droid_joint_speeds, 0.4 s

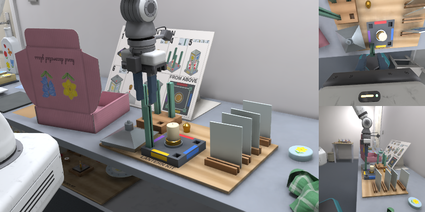R joints 34 26 123 0 31 -2, 422 -240 175, 0 0 -100, -52 -85 0, 32. Torso joints 518. Base. Camera -460 -426 488, 92 16 -35, 15 -99 -6

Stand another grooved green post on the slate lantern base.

[-0.28, 0.07, -0.48, 0.00, 0.41, 0.28, 0.71, 0.000, 0.000, 0.000, 0.000]
